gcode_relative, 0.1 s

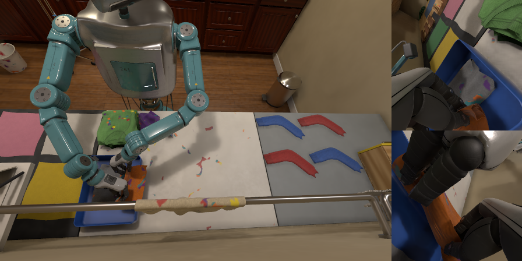R 686 -26 93, 47 3 -88, 7 99 8, 0, tips 15 36 124, 20 52 125, 4 49 126. L 572 -26 90, 28 11 -95, -12 99 7, 0, tips 14 -34 125, 21 -49 125, 3 -49 126. Base. Camera 776 216 905, -45 9 -89, 3 100 9

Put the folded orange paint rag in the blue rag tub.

T1 G91 G1 X-0.2 Y-3.8 Z-3.8 A0.4 B0.1 C-0.1 S0.0
T2 G91 G1 X0.1 Y-4.1 Z-4.4 A0.4 B0.0 C0.0 S0.2
